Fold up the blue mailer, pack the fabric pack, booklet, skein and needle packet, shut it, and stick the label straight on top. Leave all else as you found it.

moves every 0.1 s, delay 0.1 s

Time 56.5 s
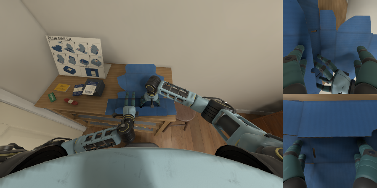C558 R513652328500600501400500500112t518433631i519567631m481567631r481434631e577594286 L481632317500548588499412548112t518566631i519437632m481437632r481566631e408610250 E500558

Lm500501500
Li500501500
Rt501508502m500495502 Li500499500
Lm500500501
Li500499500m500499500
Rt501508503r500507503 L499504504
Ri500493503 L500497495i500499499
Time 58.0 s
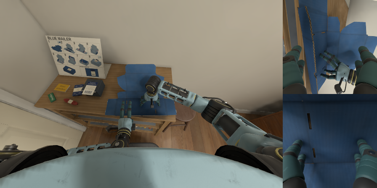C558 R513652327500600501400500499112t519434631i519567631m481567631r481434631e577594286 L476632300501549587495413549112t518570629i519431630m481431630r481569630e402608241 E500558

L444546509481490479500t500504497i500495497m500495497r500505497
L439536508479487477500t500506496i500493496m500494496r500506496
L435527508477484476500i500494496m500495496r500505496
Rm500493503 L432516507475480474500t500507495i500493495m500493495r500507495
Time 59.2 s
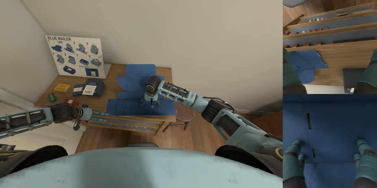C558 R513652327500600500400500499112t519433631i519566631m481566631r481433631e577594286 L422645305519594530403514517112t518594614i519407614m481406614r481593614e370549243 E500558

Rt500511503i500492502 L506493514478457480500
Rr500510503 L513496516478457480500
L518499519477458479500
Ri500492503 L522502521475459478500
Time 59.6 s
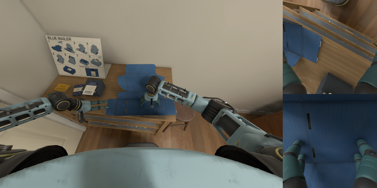C558 R513652327500600501400500499112t519434631i519566631m481566631r481433631e577594286 L424643309528594518412533467112t518594613i519406613m481405613r481595613e370554244 E500558

L524505522473461477500
L528510524470462477500
L532514526465463476500e523552526
L537520527461466476500
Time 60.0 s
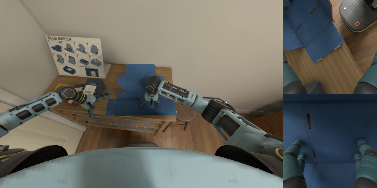C558 R513652327500600501400500499112t518434631i519566631m481566631r481434631e577594285 L434645317549587505451532419112t518594613i519406613m481405613r481595613e374569249 E500558

Rt500510504 L538523525460470477500
L528518516472481484500
L515509508486491492500
Ri500491504m500492503 L504503502
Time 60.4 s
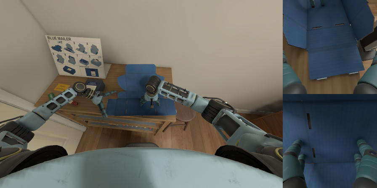C558 R513652327500600501400500499112t519434631i519566631m481566631r481434631e577594285 L446651324570570489485500401112t518594613i519406613m481405613r481595613e386588261 E500558

Rr500510504
hold
L501501501
Ri500491503 L509503501
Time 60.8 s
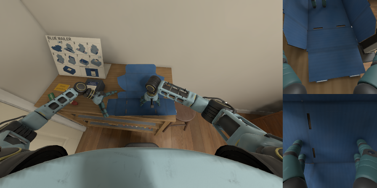C558 R513652327500600501400500499112t519434631i519566631m481566631r481434631e577594285 L446651324570570490486500401112t518594613i519406613m481405613r481595613e386588261 E500558

L518505501500499501500
Rr500511503 L518505496
L512503491
L506502488500498500500
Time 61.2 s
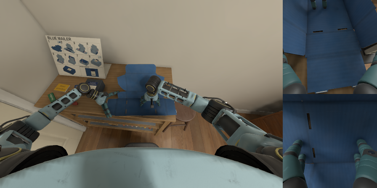C558 R513652327500600501400500499112t519434631i519566631m481566631r481434631e577594285 L451653323570571490487500401112t518594613i519405612m481405613r481595613e387589261 E500558

L506501488500496500500
L509501491500492500500
L511500496500489500500t500496503i500505504m500505503r500495503
Rt501511503 L508499501499491500500t500498502i500504504m500504503r500496503
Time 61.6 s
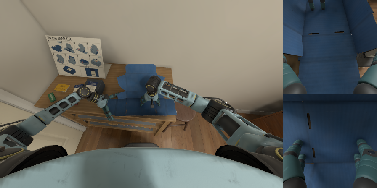C558 R513652327500600500400500499112t518434631i519566631m481566631r481434631e577594285 L453653320570571496494500400112t518594613i519405612m481405613r481595613e385588257 E500558

L504498504t500496503i500507506m500507505r500493505
L502496506t501497503
L501495506500499500500t501495505m500505504r500495504
Rm500493502 L501495504t501495504i500503502m500504503r500496503
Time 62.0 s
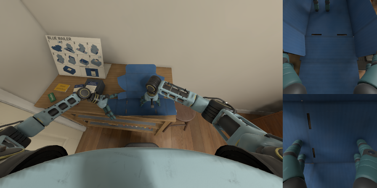C558 R513652327500600500400500499112t519434631i519566631m481566631r481434631e578594285 L454652321571571499499499400112t518591616i519411618m481413618r481587618e385587256 E500558

Rt500511504 L502495502
L503495501m500502502
Rr500511504 L503495501t501498502i500502502m500503502r500498502
L502495502t501497502i500505504r500497502
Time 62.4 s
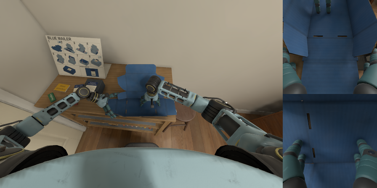C558 R513652327500600500400500499112t519434631i519566631m481566631r481434631e577594285 L454650321571570499500500400112t518588618i519412618m481415621r481585620e384587256 E500558

Ri500491503 L502496502
L502497501t500498501
L502498501m500501500
Rr500512504 L502498501t500499501m500502501r500499501
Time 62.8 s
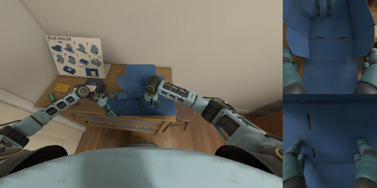C558 R513652327500600500400500499112t519434631i519566631m481566631r481434631e577594285 L454648321571571500500500400112t518585620i519415621m481418622r481582622e384586256 E500558

L503499501t500498501i500502501
Ri500491503 L504500501
Rm500493503 L505500500r500499500
L505500501t500498501i500503501m500501501r500498500
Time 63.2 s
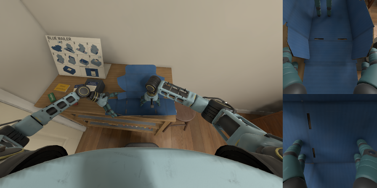C558 R513652327500600500400500499112t519434631i519566631m481566631r481434631e577594285 L455648321571571500500500400112t518584620i519416621m481419623r481581623e384586256 E500558

L505500501m500502501
L504501501t500494503i500507503m500506502r500494502
Rm500492503 L504501501t500493503m500506502
L505501501t500494503i500506503r500495502
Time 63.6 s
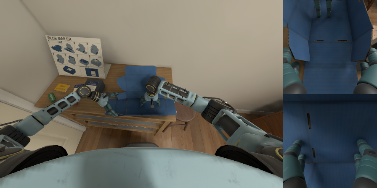C558 R513652327500600501400500499112t519434631i519566631m481566631r481434631e577594285 L456648321571571500500500400112t518580622i519419622m481424625r481576624e384587257 E500558

L506501501t500494504i501508505m500505503r500494503
L507501501t500495503i501507504m500504502
L507501501i501507504
Lt500496502i501507503m500504502r500497502
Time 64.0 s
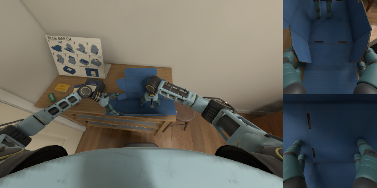C558 R513652327500600501400500499112t519434631i519566631m481566631r481434631e577594285 L458648321571571500500500400112t518575625i519424625m481429627r481571627e385587257 E500558

Ri500490503 Lt500496502i501506503m500504502r500496502
Lt500495502i501507503m500505502r500495502
Rt499511504 Lt500490505i501512506m500511505r500489505
Lt500490505i501513506m500512505r500489505
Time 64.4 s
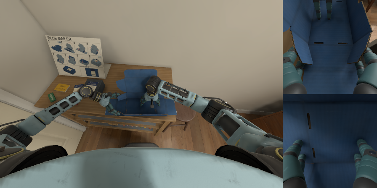C558 R513652327500600501400500499112t519434631i519566631m481566631r481434631e577594285 L458648321571571500500500400112t518570627i519431628m481434630r481565630e385588257 E500558

Lt500489506i501514506m500512505r500488505
Rt500511503 Lt500484504i501518504m500515503r500484503
Li501515503m500512502
Li501513502
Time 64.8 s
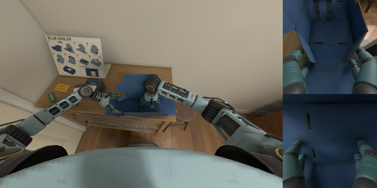C558 R513652327500600501400500500112t518434631i519566631m481566631r481434631e577594285 L458648321571571500500500400100t518559632i519442632m481448634r481551634e385588257 E500558

L504501501500500501500t500493501i501511501m500506500r500495500
L507501501500500503500t500498500i501504500m500498499r500502499
L513502500500500507500t500498500i501504500m500498499
Rr500512504 L520503500500500511500t500498500i501503500m500498499r500502499
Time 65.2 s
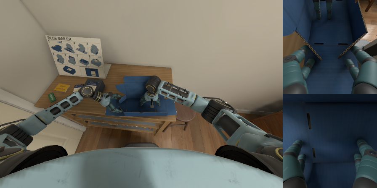C558 R513652327500600501400500499112t518434631i519566631m481566631r481434631e577594285 L460648321568573500500500400089t518553633i519448633m481453634r481547634e385588258 E500558

Rt500511504 L525504501500500514500i501504500m500500499r500500499
L528504501499500515500t501497500i500505500m500501499r500498499
L529504501499500517500t501496500i500507501m500504500r500497500
Rr500513504 L529504501499500519500t501495500i500508500m500507500r500494500
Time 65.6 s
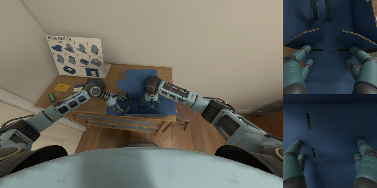C558 R513652327500600501400500500112t518434631i519566631m481566631r481434631e578594286 L467649321557582500500500400083t518551633i519452633m481452633r481547633e388589263 E500558

Ri500491504 L527504501500500519500t500494500i500508500m500510500r500492500
L524504501499500518500t500494499i500508499m500511499r500491499
L520505501499500516500t500493499i500508499m500511499r500490499
L516505501500500513500t500493498i500508498m500511498r500490498
